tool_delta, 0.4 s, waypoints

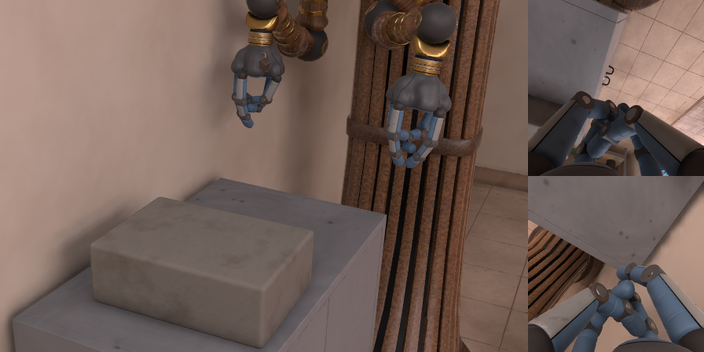R -7 536 1662, -6 99 -14, -79 4 61, 0, tips 0 35 118, 15 0 179, 0 17 180, 17 1 141. L 317 531 1425, -13 98 -13, 76 19 62, 0, tips 0 -34 121, -10 0 149, 0 -17 180, -15 0 179. Camera 722, 1 38 93, 100 -3 0

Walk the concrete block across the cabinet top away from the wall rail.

R623468513501524476500t500499503i500500499m500498499r508499485 L389466552527480539500t500500501i487500479m500501499r499500500
